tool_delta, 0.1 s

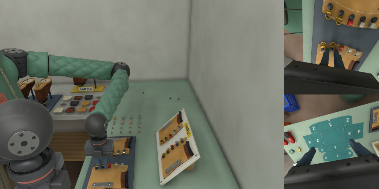R -184 384 270, 0 100 0, 1 0 100, 110. L -199 675 729, 0 100 0, 100 0 -1, 16. Base. Camera 707, -2 43 90, 100 4 0

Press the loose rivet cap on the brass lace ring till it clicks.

R500500500500500500500 L500503494500500500500 B500500500
